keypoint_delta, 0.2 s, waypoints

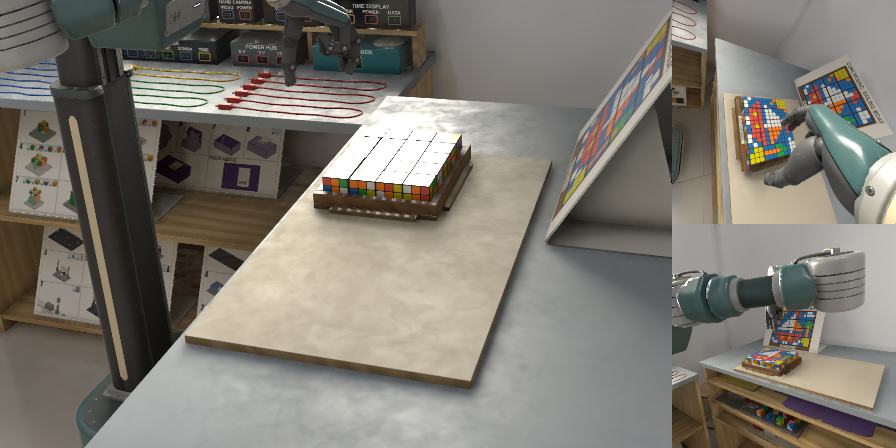R -51 432 1335, -2 100 -1, 84 2 54, 80, tips 15 -1 125, 24 95 125, 6 94 125, -10 40 66, -22 39 60. Base. Camera 657, -3 46 89, 100 6 0

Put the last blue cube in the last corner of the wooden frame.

R495494492500502514504499488t500500500i500499500m500500500r500500500l500500499 B500500500
